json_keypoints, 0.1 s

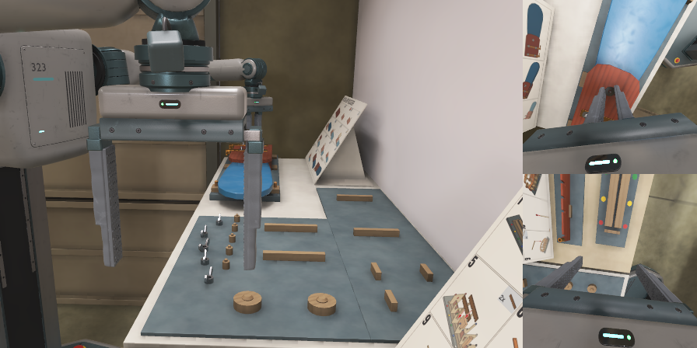R 642 -419 177, 0 0 -100, -96 -28 0, 128. L 372 611 99, 0 0 -100, -69 -72 0, 21. Base. Camera 837 -777 360, -29 93 -24, 95 30 2
{"right": {"points": [641.1, -418.4, 296.7, 712.6, -398.2, 176.9, 570.4, -438.9, 176.5]}, "left": {"points": [372.5, 610.7, 218.6, 358.0, 595.7, 98.6, 386.7, 625.5, 98.6]}, "base": [0.0, 0.0, 0.000]}

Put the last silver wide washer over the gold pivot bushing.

{"right": {"points": [641.0, -418.4, 296.8, 712.5, -398.3, 177.0, 570.3, -438.9, 176.6]}, "left": {"points": [362.3, 621.4, 212.4, 355.2, 614.1, 92.5, 369.1, 628.5, 92.4]}, "base": [-0.1, 0.0, 0.000]}
